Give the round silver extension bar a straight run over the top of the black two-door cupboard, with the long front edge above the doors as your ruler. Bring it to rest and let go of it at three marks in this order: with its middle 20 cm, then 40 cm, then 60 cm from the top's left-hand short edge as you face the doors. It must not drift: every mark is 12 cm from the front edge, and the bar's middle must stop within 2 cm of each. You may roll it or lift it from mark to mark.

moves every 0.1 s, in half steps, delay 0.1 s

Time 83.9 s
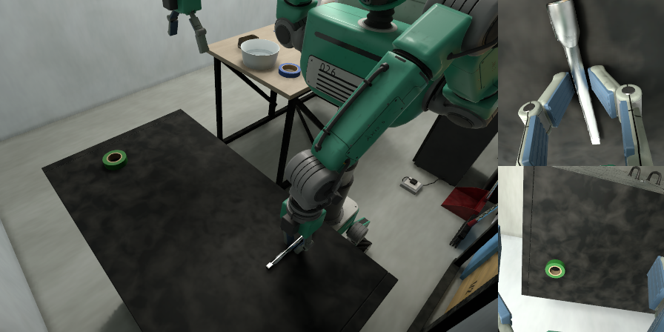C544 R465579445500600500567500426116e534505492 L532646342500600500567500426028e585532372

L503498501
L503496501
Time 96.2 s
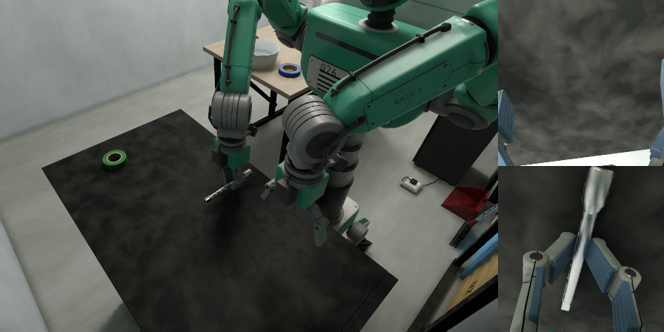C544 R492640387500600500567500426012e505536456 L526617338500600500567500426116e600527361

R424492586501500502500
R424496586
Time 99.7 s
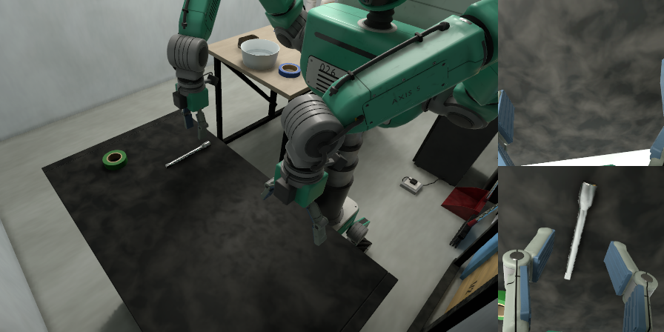C544 R470627421499600500567500426057e495523483 L526617338501600500567500426116e601528361

R525448522500500500540
R517466515502500499527
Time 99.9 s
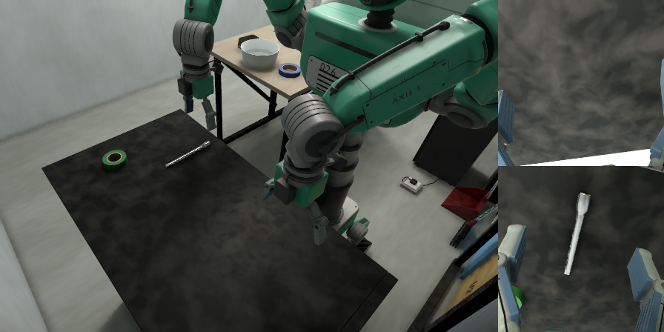C544 R473620423499600499567500426093e498518489 L526617338501600500567500426116e600527360

R510482509
R504492505
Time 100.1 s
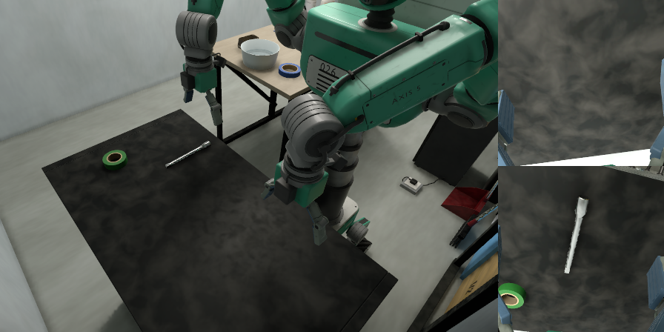C544 R474617425499600500567500426115e500516491 L526617338501600500567500426116e600528360

hold
hold
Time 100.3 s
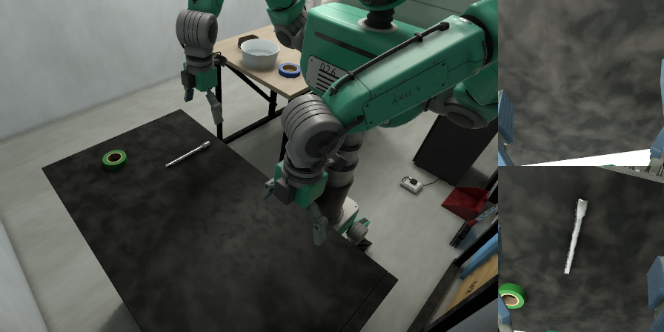C544 R474617425499600500567500426115e500516492 L526617338501600500567500426116e600528360

hold
hold
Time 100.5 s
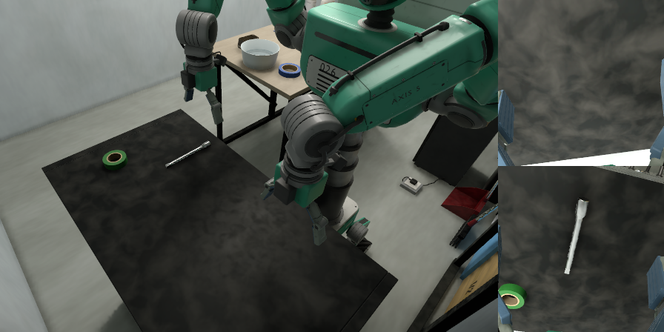C544 R474617425499600500567500426115e500516492 L526617338501600500567500426116e600528360

hold
hold
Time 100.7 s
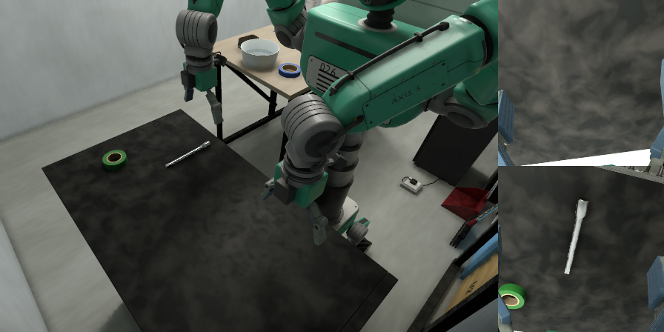C544 R474617425500600500567500426115e500516492 L526617338501600500567500426116e600528360

hold
hold
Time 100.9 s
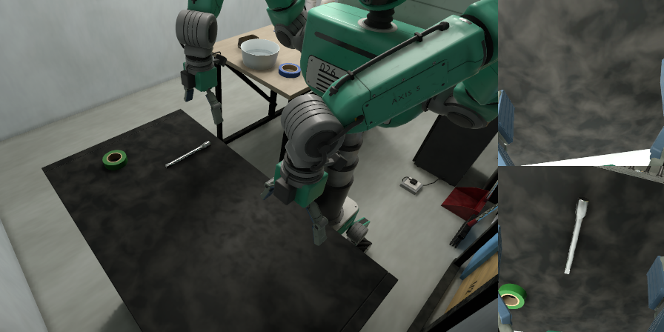C544 R474617425500600500567500426115e500516492 L526617338501600500567500426116e600527360

hold
hold
R503496501
done
